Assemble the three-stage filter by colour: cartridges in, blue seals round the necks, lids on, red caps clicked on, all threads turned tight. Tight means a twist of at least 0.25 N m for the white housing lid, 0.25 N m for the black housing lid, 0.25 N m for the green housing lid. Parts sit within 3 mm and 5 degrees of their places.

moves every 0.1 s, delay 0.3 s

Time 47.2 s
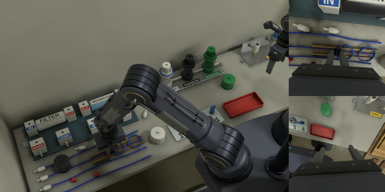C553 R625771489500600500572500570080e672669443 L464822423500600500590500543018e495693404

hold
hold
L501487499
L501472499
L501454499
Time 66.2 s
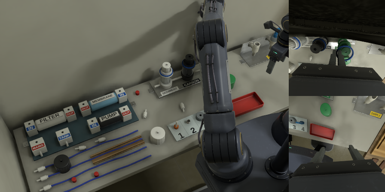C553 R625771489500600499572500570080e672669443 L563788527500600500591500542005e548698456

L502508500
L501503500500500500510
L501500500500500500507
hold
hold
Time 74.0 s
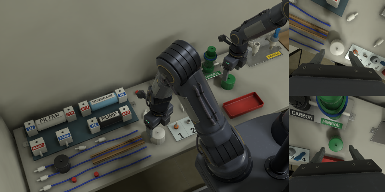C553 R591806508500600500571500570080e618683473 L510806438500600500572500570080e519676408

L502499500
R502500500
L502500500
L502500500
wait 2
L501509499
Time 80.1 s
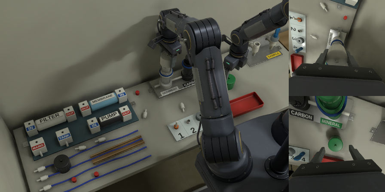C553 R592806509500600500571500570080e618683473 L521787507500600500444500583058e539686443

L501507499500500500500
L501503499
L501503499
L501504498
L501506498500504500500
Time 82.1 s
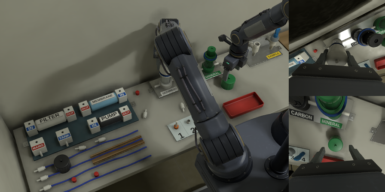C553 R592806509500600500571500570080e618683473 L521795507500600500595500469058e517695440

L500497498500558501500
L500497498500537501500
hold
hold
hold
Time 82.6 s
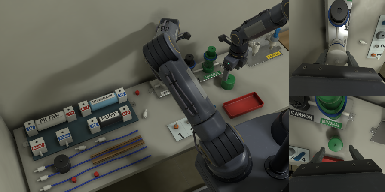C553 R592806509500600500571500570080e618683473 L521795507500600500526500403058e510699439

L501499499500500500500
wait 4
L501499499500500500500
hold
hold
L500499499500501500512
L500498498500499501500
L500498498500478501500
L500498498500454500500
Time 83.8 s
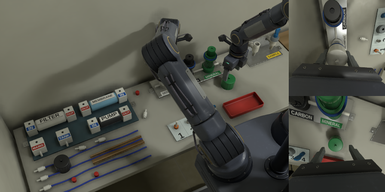C553 R592806509500600500571500570080e618683473 L521795507500600500525500403058e510699439

L500498498500440500500
L500498499500437501500
L500499500500438501500
L501499500500439500500
L501499500501437500500
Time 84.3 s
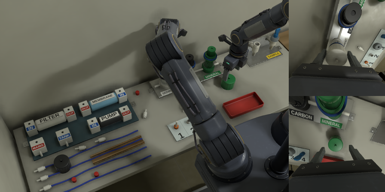C553 R592806508500600500571500570080e618683473 L521795507500600500577500437070e515696440

L501499499500438500500
L501499499500437500500
L500499499500439500500
L500499499500439500500
L501500499500438500500
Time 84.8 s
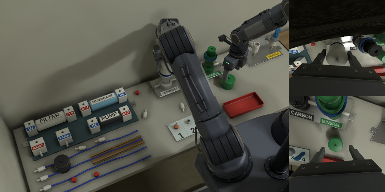C553 R592806509500600500571500570080e618683473 L521795507500600500592500540070e524692442

L501500499500437500500e516498506
L501499499500438500481
L500499499500438500500
L500499499500447501500
L500499499500487501500
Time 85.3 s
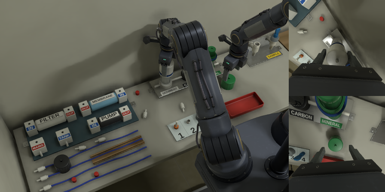C553 R592806509500600500571500570080e618683473 L521795507500600500506500600070e533690444

L501500499500532500500
L500500499500556500500
L501500498500561500500
L501500498500561499500
L501500498500562499500
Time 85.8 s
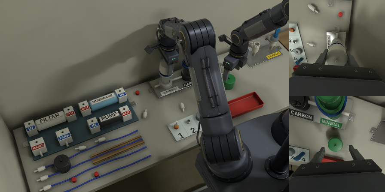C553 R592806509500600500571500570080e618683473 L521795507499600500483500599058e534690445

L501500498499562500500
L501500498499563500500
L501500498499561500500
L501500498499561500500
L500500498499561500500
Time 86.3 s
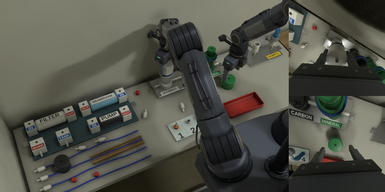C553 R592806509500600500571500570080e618683473 L521795507500600501580500560058e524692442

L500500498499561500500e480511497
L500500498499562500500
L500500498500562500500
L500500498500562501500
L500500498500557501500
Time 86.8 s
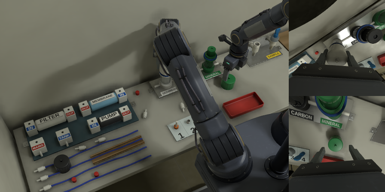C553 R592806509500600500571500570080e618683473 L521795507500600500591500458058e515696440

L500500498500538501500
hold
hold
L500499498500500501500
hold
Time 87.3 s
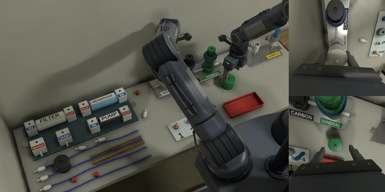C553 R592806509500600500571500570080e618683473 L521795507500600500526500403058e510699439

hold
L501499499500500500500
hold
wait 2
L500499498500501500512
L500499498500498500500
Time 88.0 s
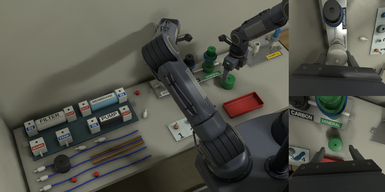C553 R592806509500600500571500570080e618683473 L521795507500600500525500403058e510699439

L500499498500477501500
L500499498500454501500
L501499499500441500500
L500499500500438500500
L500499500500438500500
L501499500501439500500
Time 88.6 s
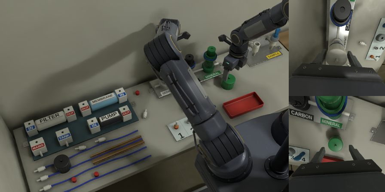C553 R592806508500600500571500570080e618683473 L521795507500600500570500429070e514696440

L501499499501438500500
L501499499500438500500
L501499499500438500500
L501500499500438500500
L501500499500438500500
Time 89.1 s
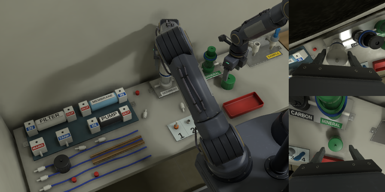C553 R592806509500600500571500570080e618683473 L521795507500600500598500519070e522692442

L500499499500439500500e515498506
L500499499500438500500
L500499499500438500481
L501499499500438500500
L501499499500447500500
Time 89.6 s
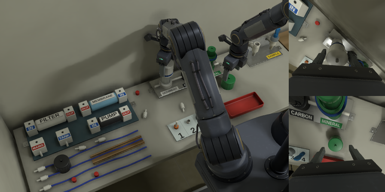C553 R592806509500600500571500570080e618683473 L520795507500600500528500596070e531690444

L501500499500487500500
L500500498500531500500
L500500498500556500500
L500500498500561500492
L500500498500563500500
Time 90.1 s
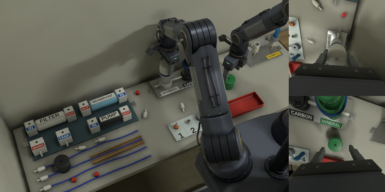C553 R592806509500600500571500570080e618683473 L521795507500600500463500593058e535690445

L500500498500562500500
L500500498500563500500
L500500498500562500500
L500500498500561500500
L500500498500561500500
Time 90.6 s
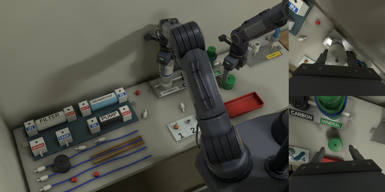C553 R592806509500600500571500570080e618683473 L521795507500600500564500577058e526691443

L500500498500563500500e479510495
L500500498500562500500
L500500498500563500500
L500500498500562500500
L500500498500563500500
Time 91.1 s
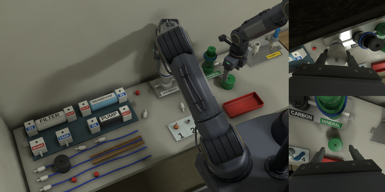C553 R592806509500600500571500570080e618683473 L521795507500600500598500479058e517695440

L500500498500559500512
L500500498500538500500
L500500498500515500500
L500500498500481500500
L500499499500454500500
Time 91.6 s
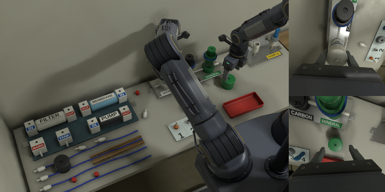C553 R592806509500600500571500570080e618683473 L521796507500600500531500405058e510699439

L501499500500441500500
L501499500500438500500
L501499500500438500500
L501498500500437500500
L501499499500437500500
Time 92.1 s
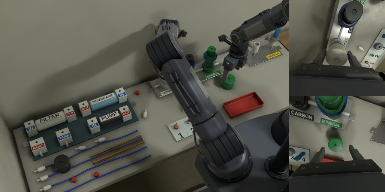C553 R592806509500600500571500570080e618683473 L520796507500600500577500436070e515696440

L501499499500438500500e514494504
L501499499500439501500
L500499499500439501500
L501500499500438500500
L501500499501437500500
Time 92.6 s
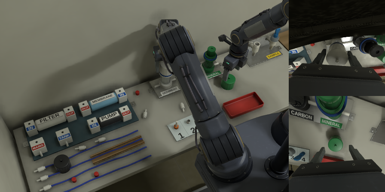C553 R592806509500600500571500570080e618683473 L521796507500600500587500550070e523692442

L500499499500439500500
L500499499500439500481
L500499500500439500500
L501499499500442500500
L501499499500463500500
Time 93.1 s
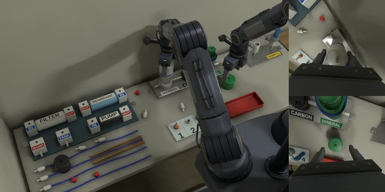C553 R592806509500600500571500570080e618683473 L520796507500600500506500600070e533690445

L501499499500484501500
hold
hold
hold
hold
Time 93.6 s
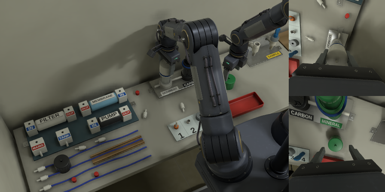C553 R592806509500600500571500570080e618683473 L520796507500600500443500582058e539690447

L501499499500525500500
L501500499500549500500e480502495
L501500499500561500500
L501500498500562500500
L501500498500561500500
L501500498500561500500
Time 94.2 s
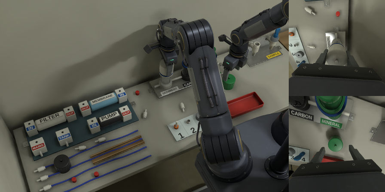C553 R592806509500600500571500570080e618683473 L520796507500600500494500600058e533690445

L501500498500561500500
L501500498500562500500
L501500498500562500500
L501500498500562500500
L501500498500562500500
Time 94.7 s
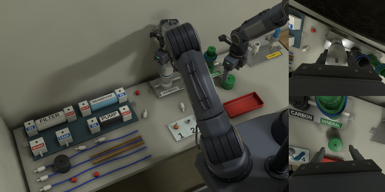C553 R592806509500600500571500570080e618683473 L521796507500600500585500552058e524692443

L500500498500561500500
L500500498499562500500
L500500498499563500500
L500500498499562500500
L500499498500557500512
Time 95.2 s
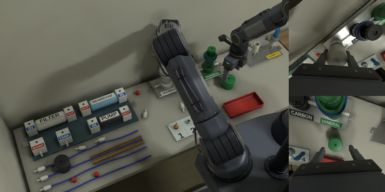C553 R592806509500600500571500570080e618683473 L521796507500600500579500439058e515696440

L500499498500539500500
L500499498500514500500
L500499498500482500500e501501501
L500499498500456500500
L501499499500443500500
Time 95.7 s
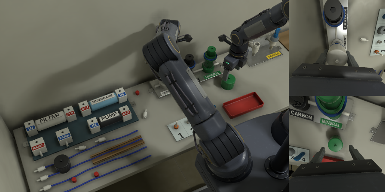C553 R592806509500600500571500570080e618683473 L521796507500600500525500403060e510699439

L501499500500440500500
L500499500500441500500
L500499500500441500500
L501499499500442500500
L501499499500442500500
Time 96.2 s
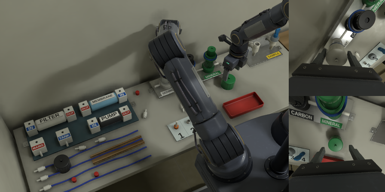C553 R592806509500600500571500570080e618683473 L520796507500600500592500461070e516696440

L501499499500441500500
L500499499500440500500
L501500499500442500500
L501500499500441500481
L501499499500441500500
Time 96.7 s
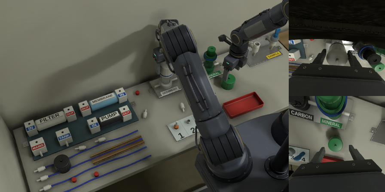C553 R592806509500600500571500570080e618683473 L520796507500600500580500559070e524692443

L500499499500450500500
L500499499500488501500
L500500498500529501500e488503498
L500500498500553500500
L500500498500558500500
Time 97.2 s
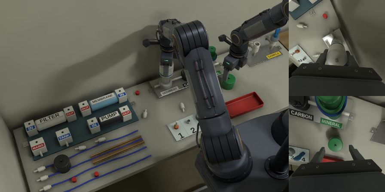C553 R592806509500600500571500570080e618683473 L521796507500600500513500599058e532691445

L500500498500560500504
L500500499500560500500
L500500499500558500500
L500500499500558500500
L500500499500559500500
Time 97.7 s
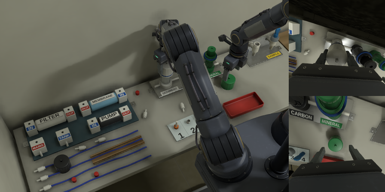C553 R592806509500600500571500570080e618683473 L521796507500600500590500543058e522693442

L500500499500558500500
L500500499500557500500
L500500499500558500500
L500500499500559500500
L501500499500555500500
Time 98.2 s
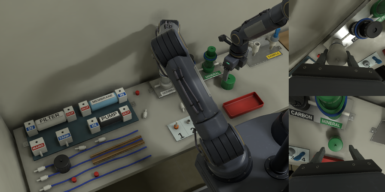C553 R592806509500600500571500570080e618683473 L521796507500600500584500445058e515696440

L501499499500536500500
L501499499500516500500
hold
hold
hold
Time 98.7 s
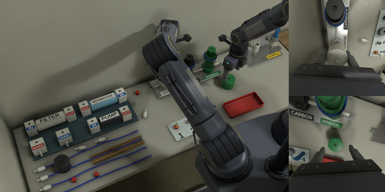C553 R592806509500600500571500570080e618683473 L520796507500600500528500404059e510699439

hold
L502499499
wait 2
R500509499
R500520498
R499530498
R499532498
R499528498
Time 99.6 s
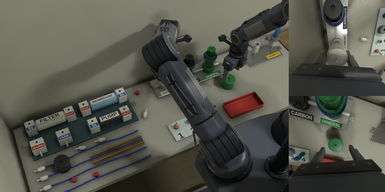C553 R591809508500600500571500570080e616685475 L520796507500600500527500404059e510699439

R500520498
R500510499
R500503499
hold
R501499499500500500460 L502499499500501500514
